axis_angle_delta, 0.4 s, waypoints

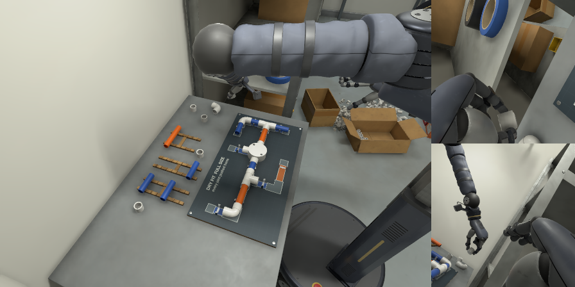R 259 -102 151, 61 61 -50, 36 35 86, 96, tips 15 -12 123, 21 106 124, 4 106 125, -13 107 122, -28 104 102. L 574 169 106, 44 11 -89, -25 97 -1, 10, tips 15 -30 124, 15 -65 125, 7 -45 63, -10 -42 56, -22 -42 51. Camera -36 718 700, 54 -41 -73, -61 -79 -1

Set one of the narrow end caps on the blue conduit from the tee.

right position: 0.0 0.0 0.0; rotation: -0.62 0.13 -0.78 0.1; thumb: 0.0 0.0 0.0; index: 0.0 0.0 0.0; middle: 0.0 0.0 0.0; ring: 0.0 0.0 0.0; little: 0.0 0.0 0.0
left position: -10.8 -4.6 0.0; rotation: -0.29 0.92 0.26 28.0; gripper: 0.0; thumb: 0.2 -1.6 -0.5; index: 0.2 1.5 -0.5; middle: 0.0 0.0 0.0; ring: 0.0 0.0 0.0; little: 0.0 0.0 0.0
